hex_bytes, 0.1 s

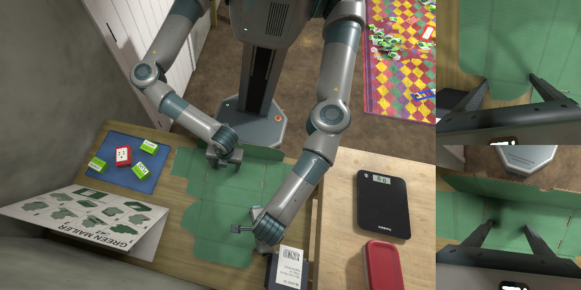R 2 881 307, 0 100 0, 98 0 -19, 91. L 114 880 59, 0 100 5, -14 -5 99, 119. Base. Camera 896, -3 91 42, 100 3 0

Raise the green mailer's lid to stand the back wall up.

8008008008008008004A07FE80B7C67F47FF80012E800800800
